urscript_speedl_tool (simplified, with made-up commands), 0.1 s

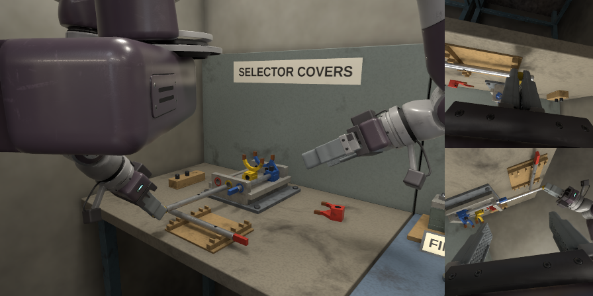R 184 162 604, -74 49 46, -61 -19 -77, 94. L -142 290 666, 43 76 49, -75 0 67, 7. Camera 345, 0 22 97, 100 1 0

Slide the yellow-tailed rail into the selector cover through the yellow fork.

right: speedl(in_tool([0.000, 0.000, 0.000, 0.00, 0.00, 0.00]), a=5)
right: rq_move(0)
left: speedl(in_tool([-0.020, -0.014, 0.005, -0.03, -0.08, 0.02]), a=5)
left: rq_move(255)
